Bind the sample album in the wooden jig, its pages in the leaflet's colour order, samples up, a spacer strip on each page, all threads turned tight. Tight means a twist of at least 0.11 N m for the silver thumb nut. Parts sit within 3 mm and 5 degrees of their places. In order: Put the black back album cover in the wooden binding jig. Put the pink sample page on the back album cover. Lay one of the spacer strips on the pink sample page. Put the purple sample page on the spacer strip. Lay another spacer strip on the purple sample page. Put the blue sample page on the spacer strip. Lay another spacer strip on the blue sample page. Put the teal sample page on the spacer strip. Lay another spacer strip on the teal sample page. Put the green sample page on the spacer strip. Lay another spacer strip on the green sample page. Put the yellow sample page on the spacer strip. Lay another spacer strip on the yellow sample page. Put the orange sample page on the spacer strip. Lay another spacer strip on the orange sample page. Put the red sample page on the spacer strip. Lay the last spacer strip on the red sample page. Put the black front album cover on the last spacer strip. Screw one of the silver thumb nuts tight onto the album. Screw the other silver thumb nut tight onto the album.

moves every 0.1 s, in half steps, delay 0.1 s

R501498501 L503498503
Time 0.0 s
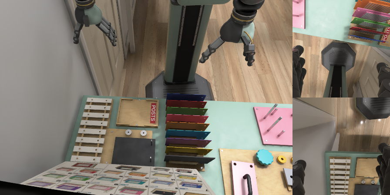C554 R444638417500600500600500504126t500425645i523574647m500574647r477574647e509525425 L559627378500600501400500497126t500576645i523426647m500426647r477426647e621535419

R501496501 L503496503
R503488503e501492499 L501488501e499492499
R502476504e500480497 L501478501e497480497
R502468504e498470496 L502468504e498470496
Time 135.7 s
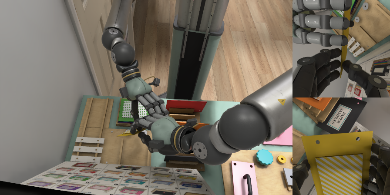C554 R496654333535553423556422472106t500435645i523559647m500559647r477559647e473618466 L490637318440565546520568429007t500514645i523488647m500489647r477489646e594562326

R488520513503502500500 L514482497r500497500
R485528527514512500500 L520476491
R487530540527522498500 L521476492500502500500
R493528548540530499500 L523488502496504496500
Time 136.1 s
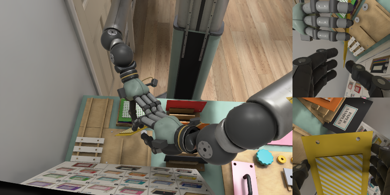C554 R493659337531558425553424463106t500435645i523559647m500559647r477559647e474617470 L493634317440565545520568429014t500517645i523485647m500485647r477485646e598559325

R497524552547536500500 L527506515491510492500
R500522552550540500500 L545522529483518483500
R500522552548540499500 L563532538474524478500
R500526552551540499500 L576540548468528473500
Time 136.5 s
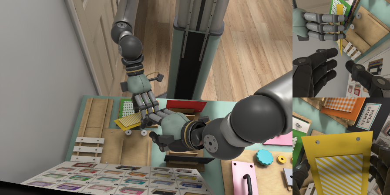C554 R491665349513581443537443427106t500435645i523559647m500559647r477559647e484618471 L501637321450575544518559421015t500517645i523485647m500485647r477485646e601555324

R501530554551540499500 L582544553465532470500
R498534551551538499500 L583546554464534468500
R498540551551538499500 L585546556465534467500
R498536542542534499500 L576542550468530470500
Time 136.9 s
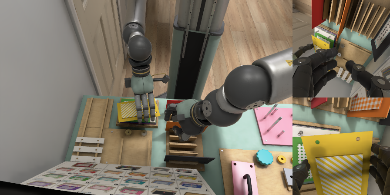C554 R491673361502597476511476403106t500435645i523559647m500559647r477559647e487620464 L520647332479593530507532406015t500517645i523485647m500485647r477485646e603550323

R498532534534526499500 L566538546472526474500
R499528521520516499500 L549526536480520481500
R500522508 L530514520487512488500
R500514503501500501500 L514506511
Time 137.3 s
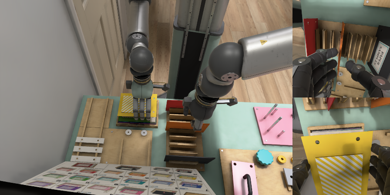C554 R490680368500600497494496400106t500435645i523559647m500559647r477559647e487621460 L534655340499599514494514401015t500517645i523485647m500485647r477485646e599550323

hold
L501500501500500500500
hold
hold
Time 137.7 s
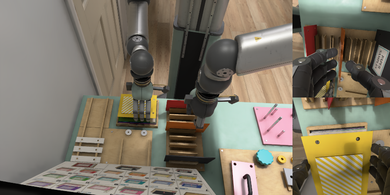C554 R490681368499600497494497400106t500435645i523559647m500559647r477559647e487621460 L535656340501599513493513401015t500517645i523485647m500485647r477485646e599550323

hold
R500500503
R497502503
R497504503
R499504501
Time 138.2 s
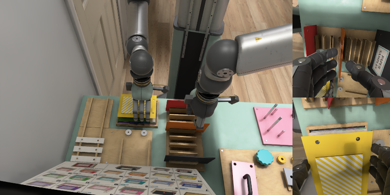C554 R490682368499600497494497400106t500435645i523559647m500559647r477559647e487621460 L535656340501599513493513401015t500517645i523485647m500485647r477485646e599550323

R501502501
hold
hold
hold
R499504501
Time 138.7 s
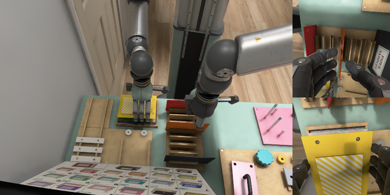C554 R490682368499600497494497400106t500435645i523559647m500559647r477559647e487621460 L535656340501599513493513401015t500517645i523485647m500485647r477485646e599550323

R499512501
R501518501
R501520501
R501512501
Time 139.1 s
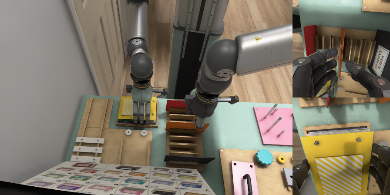C554 R490686368499600497494497400106t500435645i523559647m500559647r477559647e486621459 L535656340501599513493513401015t500517645i523485647m500485647r477485646e599550323

R500504503
hold
hold
hold
Rt500507502r500497500
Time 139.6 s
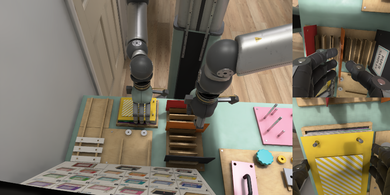C554 R490687368499600497494497400106t500435645i523559647m500559647r477559647e486621460 L535656340501599513493513401015t500517645i523485647m500485647r477485646e599550323

Rt500505502i500503500m500498501r500502500
Rt500502502i500515498m500505501r500517498
Rt500494501i500535488m500510501r500531491
Rt500489499i500539483m500512500r500539483
Rt500491499i500528486m500510499r500527486
Ri500514490r500516489
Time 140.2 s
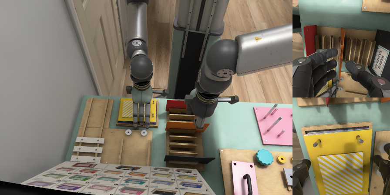C554 R490687368499600497494497400124t500429646i523594636m500570647r477592637e486621460 L535656340501599513493513401015t500517645i523485647m500485647r477485646e599550323

Rt500497499i500505496r500506496
Rr500503497
R501496501 L497500503t500499500i500502500m500503500r500501500
R501484501 L486502503i500501500m500501500r500500501
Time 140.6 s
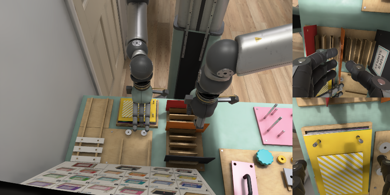C554 R490687368499600497494497400126t500425645i523603629m500574647r477602630e486621460 L535656340501599513493513401015t500517645i523485647m500485647r477485646e599550323

R497472500500498500500 L466506504501500499500t500495498i500503499m500503499r500502499
R481464491500484500500 L436514506504502498500t500499500i500501500m500502500r500501500
R463464478500466500500 L421524508506502500500t500499500
R443476468501452501500 L439536509506500500500t500494498i500503499m500504499r500504499
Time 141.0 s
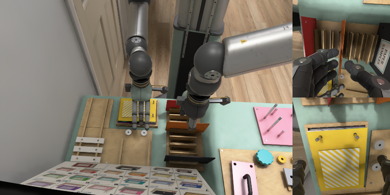C554 R487681366500600497504497400126t500425645i523603629m500574647r477602629e490622457 L524658341501599515492515401010t500515644i523487646m500488647r477486646e586554325

R433492461504442504500r500500501 L470542508t500500501i500501500m500501500r500501500
R430498458503436506500 L492538509t500499500i500501500m500501500
R430498458502436504500 L502526507t500495498i500503499m500503499r500503499
R431498459503436503500r500499500 L504512504t500500501i500500501m500499500r500499500
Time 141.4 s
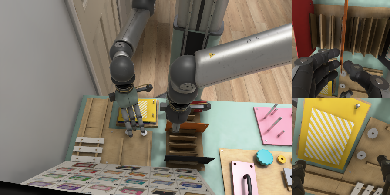C554 R472679357499600498547499412126t500425645i523603629m500574647r477603629e492623443 L518667343502599517492517402007t500513644i523488646m500489647r477488646e581559327

R430498458503436503500 Lt500501501r500500501
R430498458503438503500 Li500499501
R427498458501436501500r500504497
R428498459503436500500r500504496 Lr500501500
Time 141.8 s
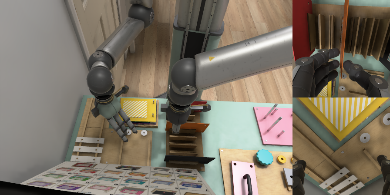C554 R456679347498600500583501444126t500425645i523603629m500574647r477599633e487622427 L518668343501599517492517402007t500513645i523488647m500489646r477487647e581560327

R430498458501438499500
R437506462501444499500r500501499
R448516470499454499500
R470524485499474499500
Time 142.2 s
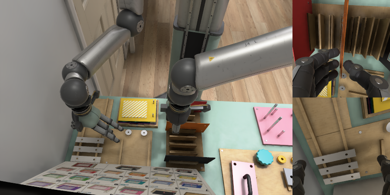C554 R441681338500600501599500486126t500425645i523603629m500574647r477603629e475619415 L518668343501599517492517402007t500513645i523488647m500488646r477488647e581559327

R490526496499490499500
R501516501
R504502504499502499500
hold
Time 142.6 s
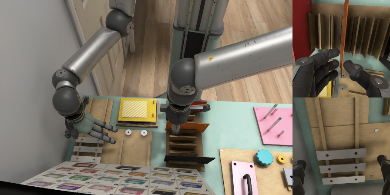C554 R438685337501600500600499494126t500425645i523603629m500574647r477602629e472618415 L518668343501599517492517402007t500513645i523488647m500488646r477488647e581559327

L501500501
hold
hold
hold
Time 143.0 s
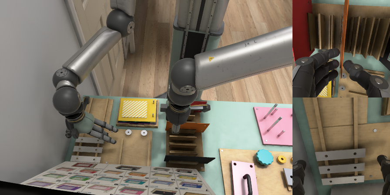C554 R439685337502600500600498493126t500425645i523603629m500574647r477602629e472618415 L518668343501599517492517402007t500513645i523488647m500488646r477488647e581560327

hold
hold
R503512500t500503500m500496500 Lt500497500i500504500m500503500r500504500
R503526500499498501500t500507500m500493500 Lt500495500i500506500m500505500r500506500
R501530501t500510500m500490500
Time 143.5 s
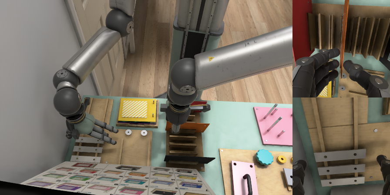C554 R439688337501600500600499494125t500428645i523603629m500570647r477602629e470618416 L518668343501599517492517402004t500512645i523490647m500490647r477491647e581560327

R501526501t500511500m500490500 Lt500495500i500506500m500505500r500505500
R501516501500500500500t500502501m500497501 Lt500498499i500502499m500501500r500502499
Rt500506501i500497502m500488502r500496503 Lt500492496i500505497m500503498r500505497
Rt500498499i500500499m500501499r500500499 Lt500486492i500507496m500506497r500507496
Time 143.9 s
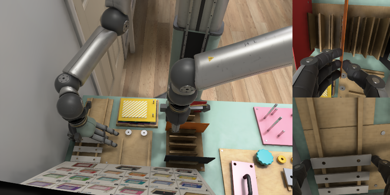C554 R439692337501600500600499494109t500434646i523602630m500562648r477602630e467618416 L518668343501599517492517402000t500509645i523493647m500493647r477494647e581560327

Rt500502499i500501499m500503499r500501499 Lt500484491i500508496m500507496r500508496
Rt500503501i500501499m500496501r500502499 Li500509496m500507497r500508497
Rt500513502i500498502m500480502r500498502 Lt500485493
Rt500519502i500494505m500468500r500494505
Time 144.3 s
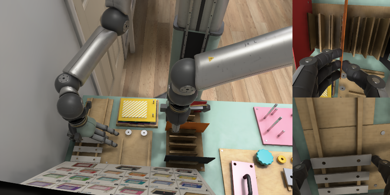C554 R439692337501600500600499494106t500436646i523602630m500560648r477602629e467618416 L518668343501599517492517402000t500508644i523494646m500494646r477494646e581560327

Rt500519502i500494505m500471500r500494505
Rt500520502i500494505m500471500r500494505
Ri500494505m500472500r500494505
Rt500518501i500493505m500474500r500493505
